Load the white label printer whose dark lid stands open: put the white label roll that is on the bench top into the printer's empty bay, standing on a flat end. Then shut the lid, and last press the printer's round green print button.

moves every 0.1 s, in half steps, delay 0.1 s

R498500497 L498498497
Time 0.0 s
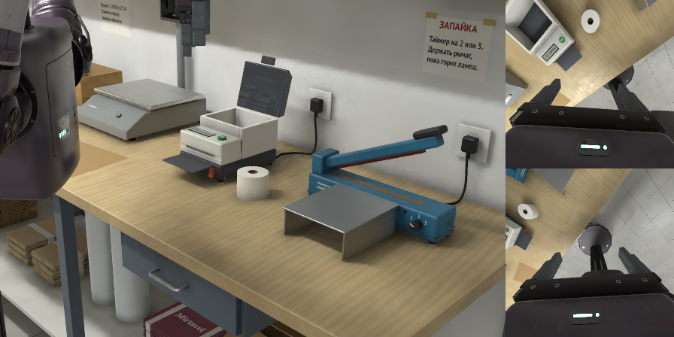C521 R478551532500600500501500400110e423496477 L464573620500600500501500400110e388506617

L503506498502498499500
L509518498500496497500
L520536500501492494500
L530554499503488490500
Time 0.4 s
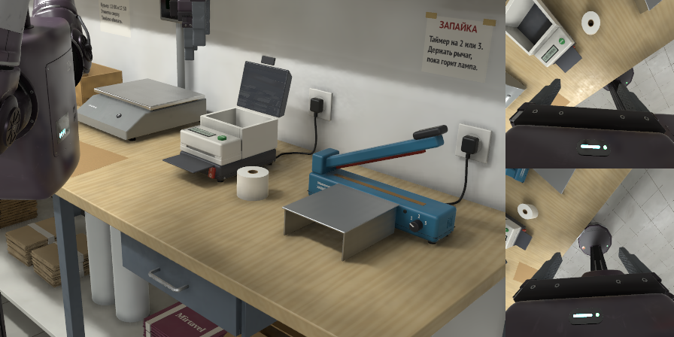C521 R478551532500600500501500400110e423496477 L466577620502600500504500400110e389509621

L540570499503482488500
L547582501504478486500
L550588502505478483500
L551588500505478483500
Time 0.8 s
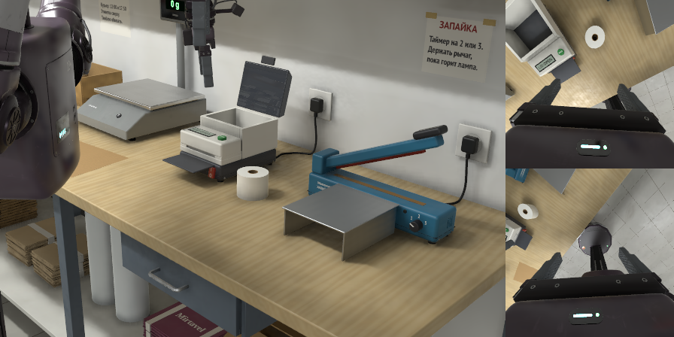C521 R478551533500600500501500400110e423496477 L477595621511599504519502402110e395518631

L551588500505478483500
L551590500505478483500e553528522
L551590500505478483500
L550588502505476483500
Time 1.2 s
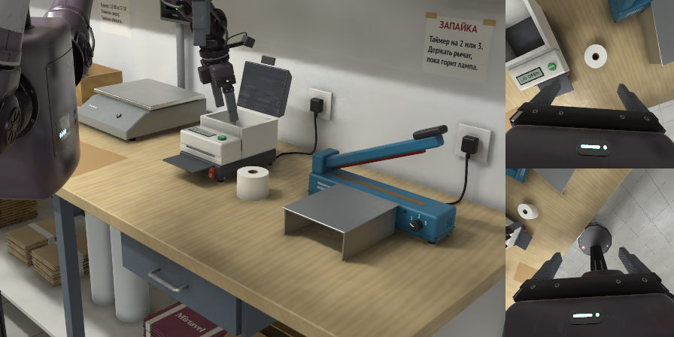C521 R478551532500600500501500400110e423496477 L489615621521597510536502407110e407524636

L548582503505478483500
L541572503504482486500
L532556502504486489500
L520538500502492493500
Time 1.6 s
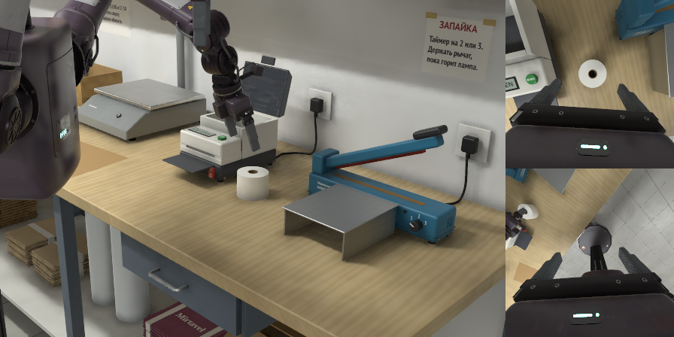C521 R478551533500600500501500400110e423496477 L498631622528595517549501413110e419530638

R495498497 L510520500501496494500
hold
hold
hold
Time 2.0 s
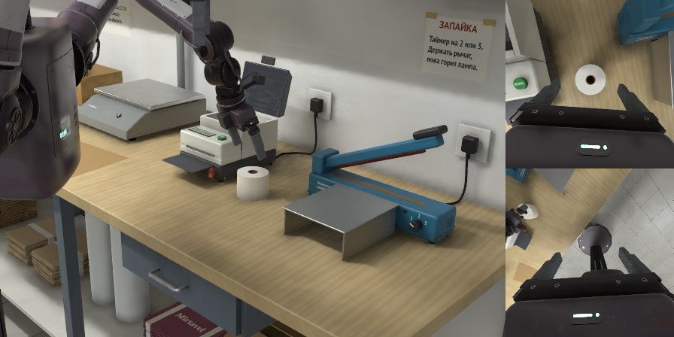C521 R478551532500600500501500400110e423496477 L500634622530594517551500414110e421531638

hold
hold
hold
L498496497
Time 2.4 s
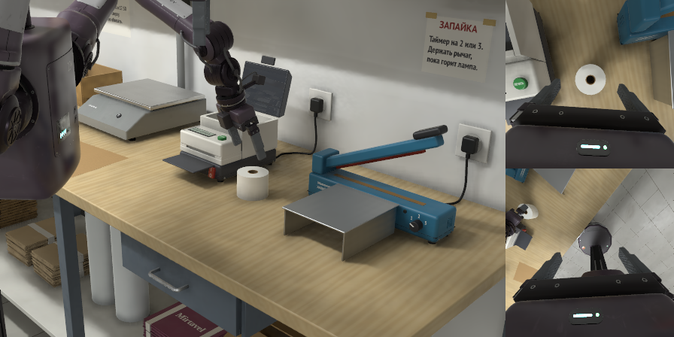C521 R478551532500600500501500400110e423496477 L500634622530594517551500414110e421531638

L496496495
hold
hold
L499500498
L500508500
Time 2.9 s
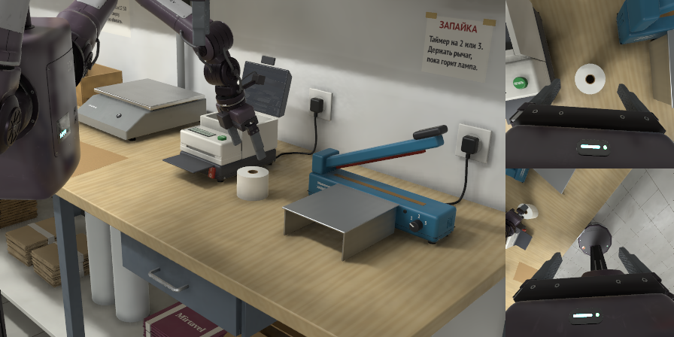C521 R478551532500600500501500400110e423496477 L500634622530594517551500414110e421531638

L501522502
L506540501
L508554501e541514493
L508562504
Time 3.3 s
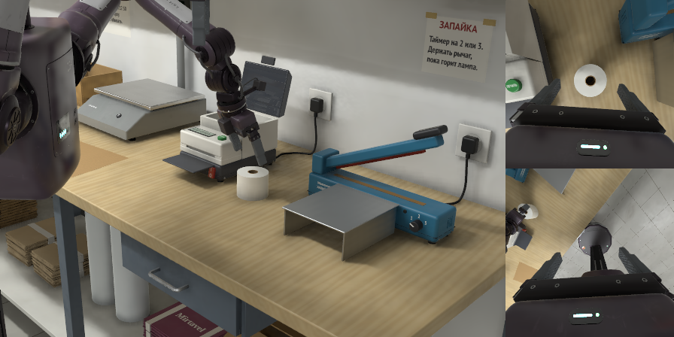C521 R478551533500600500501500400110e423496477 L501641622530594517551500414110e427533637

L508560504
L504550502
L503536500
L503526500
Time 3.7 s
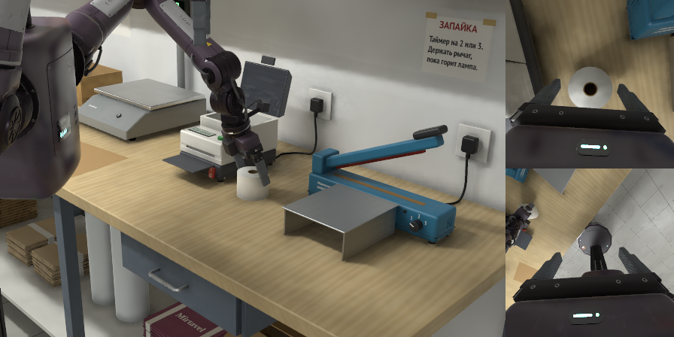C521 R478551533500600500501500400110e423496477 L503654623529594517551500414110e433538637

L501520502
L500512500
hold
hold
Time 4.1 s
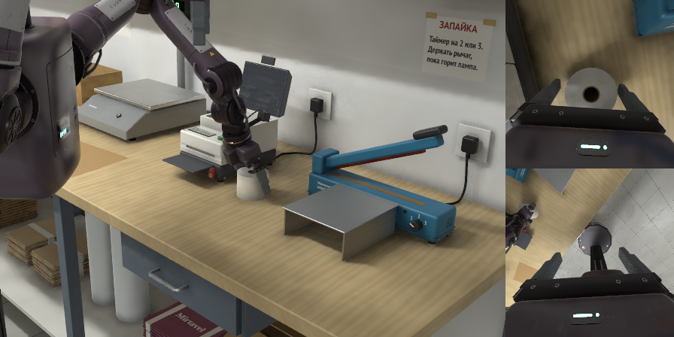C521 R478551532500600500501500400110e423496477 L504658624530594517551500414110e435540637

L496496498500500500460
L496498498500500500460
L498498497500500500460
L499498498
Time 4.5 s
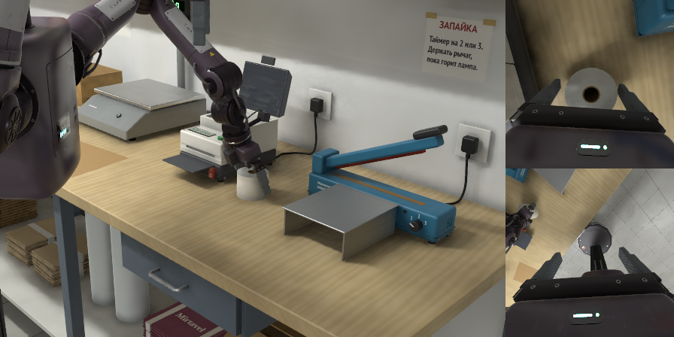C521 R478551532500600500501500400110e423496477 L503658624530594517551500414110e435540637

hold
L497498500500500500460
L496498498500500500460
L496498498500500500490
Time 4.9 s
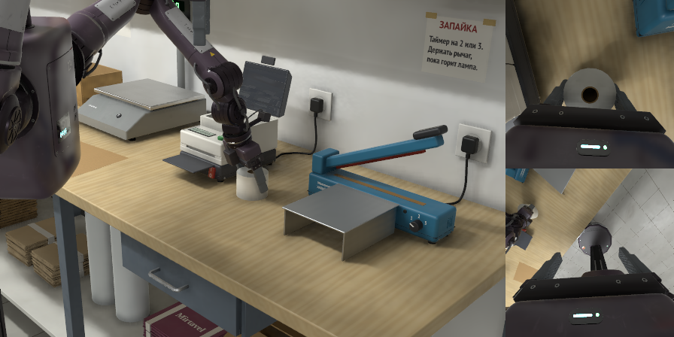C521 R478551532500600500501500400110e423496477 L503658624530594517551500414079e435540637

L498498497500500500490
L498498497500500500490
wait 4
L499482498
L499464498
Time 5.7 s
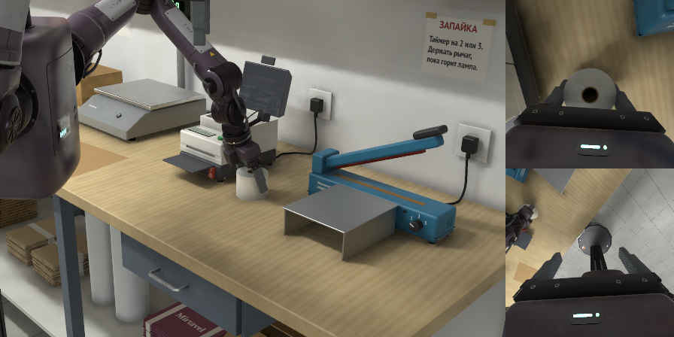C521 R478551533500600500501500400110e423496477 L503657624529594517551500414078e434539637

L498440501500498500500
L495418504502496499500e468466498
L494402512502492499500
L493396526501490502500
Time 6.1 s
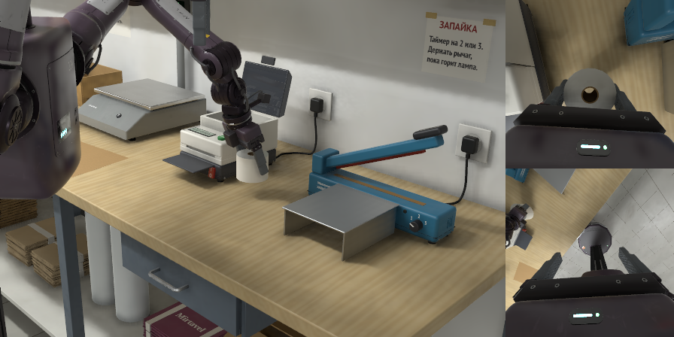C521 R478551532500600500501500400110e423496477 L503641625530594518553500415078e426533638

L491402543501488502500
L487412561500486500500
L483428579500486500500e452488504
L482442590500488500500e460492501
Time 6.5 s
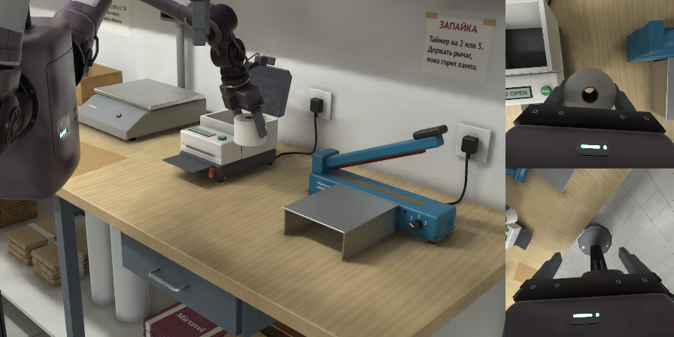C521 R478551533500600500501500400110e423496477 L501622638527594520561499421078e414529639

L481460599502488499500e470500504
L479476603502488499500e479506506
L478488604501486502500e488508507
L479494603501488502500e497510505
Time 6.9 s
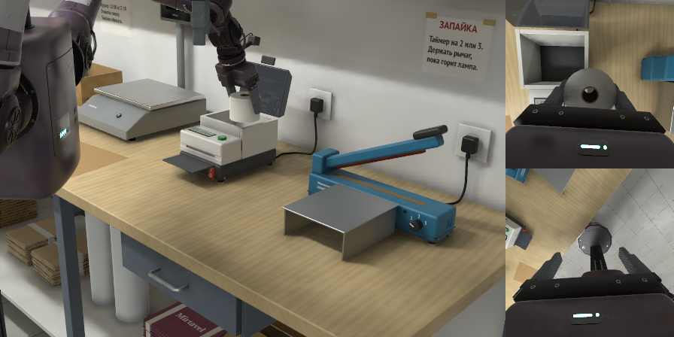C521 R478550533500600500501500400110e423496477 L497617661525594523568500427078e407530640

L480498594502492499500e501510504
L483498582502494499500
L484496561
L488496537
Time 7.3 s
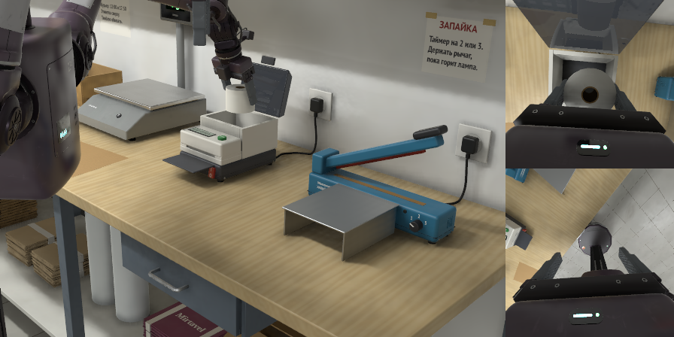C521 R478551533500600500501500400110e423496477 L493617680524594524572500430078e407532641

L494496515
hold
hold
hold
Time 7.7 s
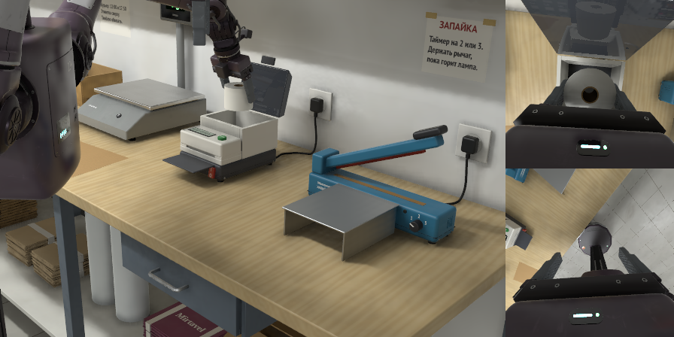C521 R478551532500600500501500400110e423496477 L493617682524594524572500430078e407532641

hold
hold
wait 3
L495512497
L495530497
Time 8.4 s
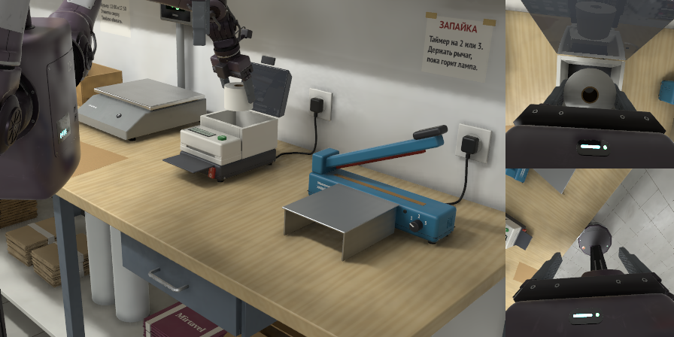C521 R478551532500600500501500400110e423496477 L493618682524594524572500430078e407533642

L498554497
L499570498e517534515
L498580497e517538515
L496578495e517542515
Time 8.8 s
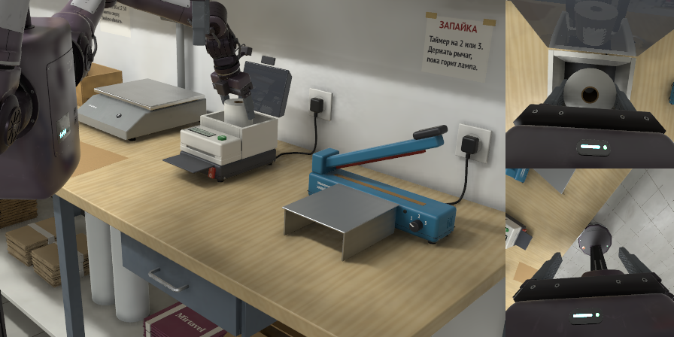C521 R478551533500600500501500400110e423496477 L493633682524594524572500430078e409540644

L496560495e516534510
L496538498
L496520498
L496514495
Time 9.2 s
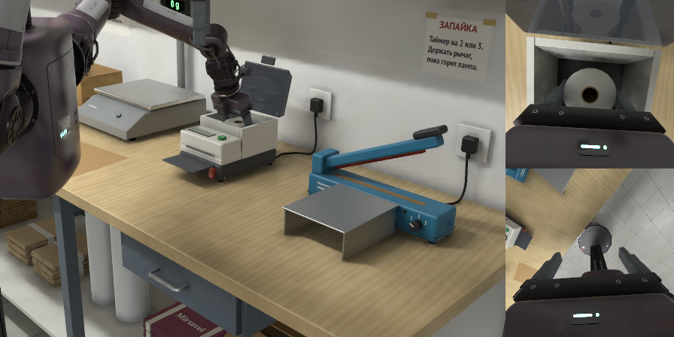C521 R478551533500600500501500400110e423496477 L493644682524594524572500430078e411545646

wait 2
L496498498
hold
L496498498500500500519
hold
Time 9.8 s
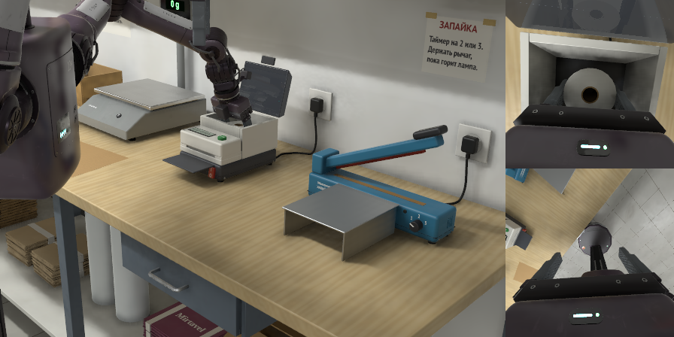C521 R478551532500600500501500400110e423496477 L493645682524594524572500430078e411546646

hold
hold
hold
hold
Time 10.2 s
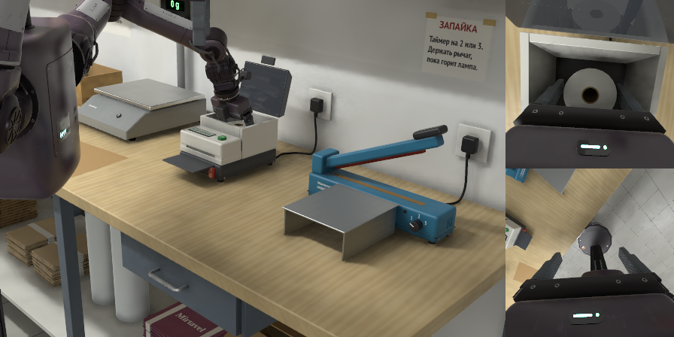C521 R478551533500600500501500400110e423496477 L493646682524594524572500430097e411546646

L496494498
L496484498
L498470497
L498450497
L498432497502500499500
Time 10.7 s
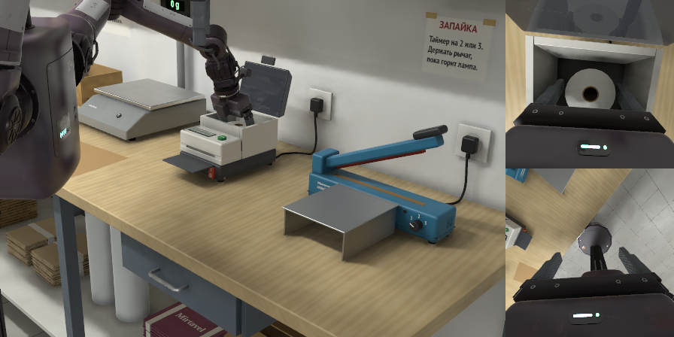C521 R478551533500600500501500400110e423496477 L493641682524594524571500430097e410543646

L499414498506500495500e482458486
L500402500511500489500e471452482
L505396506518500484500e462456481
L510398513522500480500e464466483
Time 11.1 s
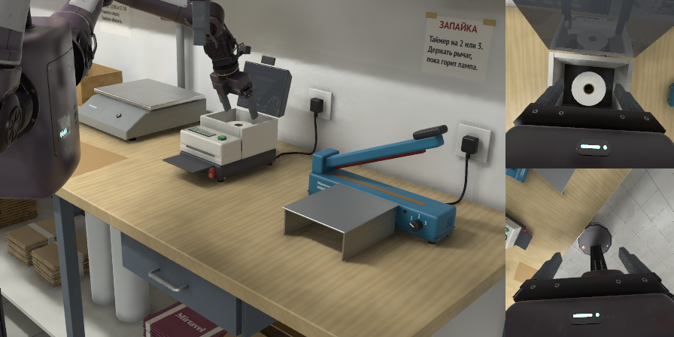C521 R478551532500600500501500400110e423496477 L494622682530591530571500430097e403533642

L516400520523500477500e469472484
L523404525523500477500e476478486
L525416526521500481500e488486491
L524430524518500484500e496492495
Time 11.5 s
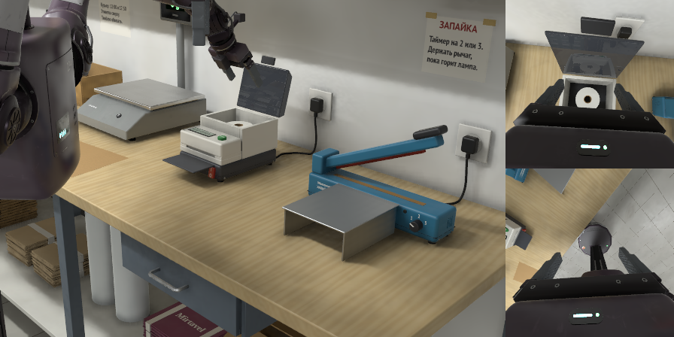C521 R478551532500600500501500400110e423496477 L498601687544578545571500430097e397527639

L518446519511500489500
L511464511507500492500
L504482505
hold
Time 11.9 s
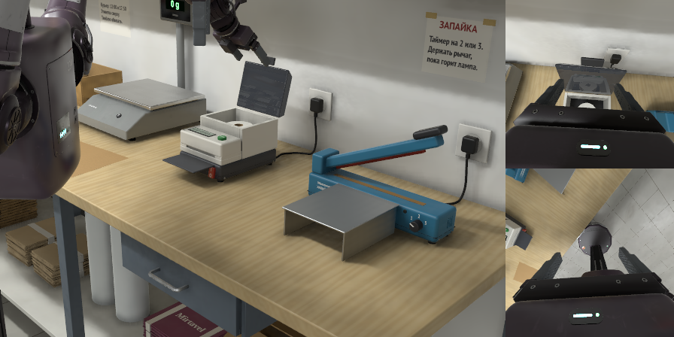C521 R478551532500600500501500400110e423496477 L502591692549571550572500430097e396527638

hold
L498498497
L499498498502500499475
L507498505
L516500513
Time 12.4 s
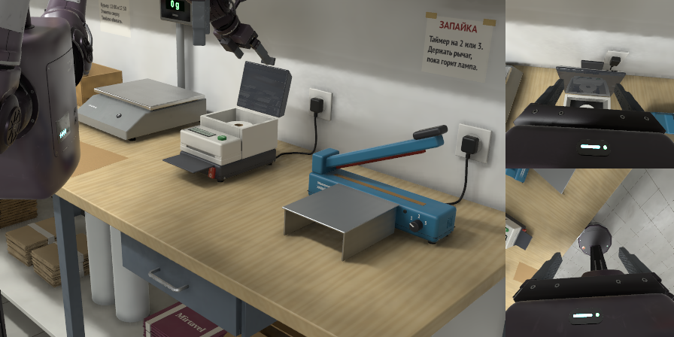C521 R478551532500600500501500400110e423496477 L502591692549571551572500430097e397527638

L525504526
L534508534
L532510531
L523508523
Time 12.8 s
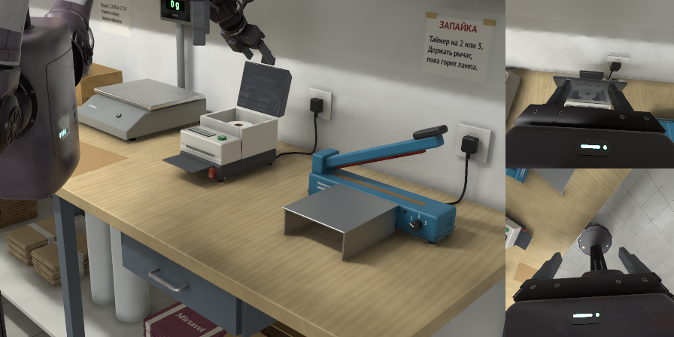C521 R478551533500600500501500400110e423496477 L509593698549571551572500430072e405530640

L514504514
L509502511
L506502508
L502506503
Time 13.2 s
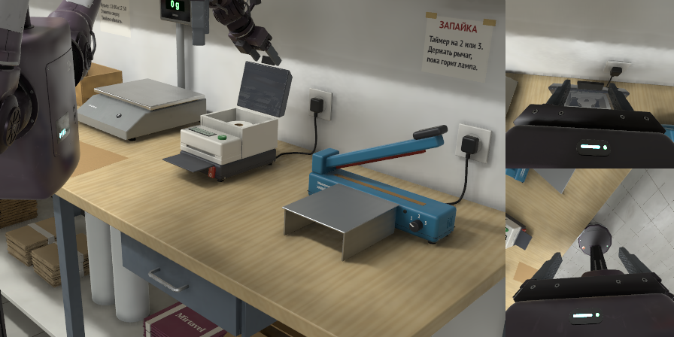C521 R478550532500600500501500400110e423496477 L512594702550570551571500430072e408532641

L500500500500500500500
L495496497500500500474
hold
L495494494
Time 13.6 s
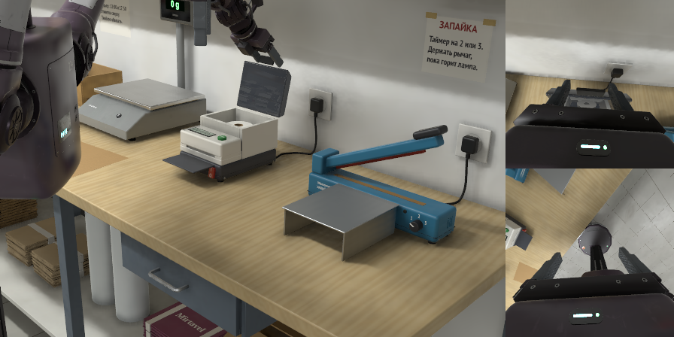C521 R478551533500600500501500400110e423496477 L513595703549571550571500430072e408532641

hold
hold
hold
L496498501500500500494
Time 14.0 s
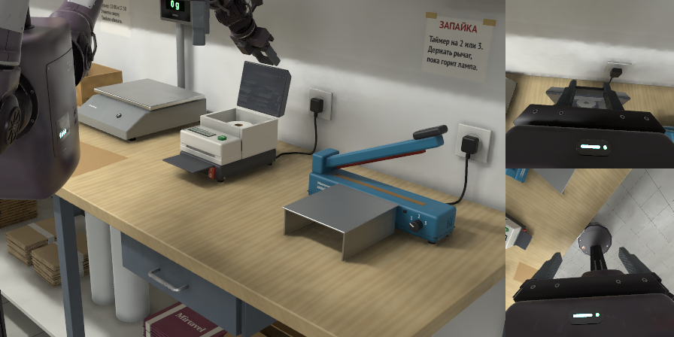C521 R478551532500600500501500400110e423496477 L513595702549571550571500430050e409532641

hold
hold
L488496491e498494497
L479492483
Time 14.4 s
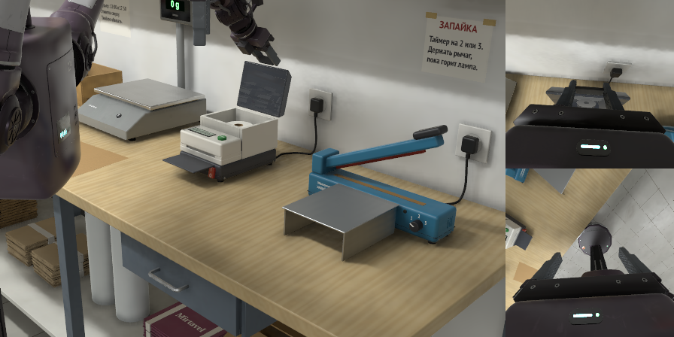C521 R478551533500600500501500400110e423496477 L513595702550570551571500430050e408531641

L468490472
L459490461
L450492453
L442498446
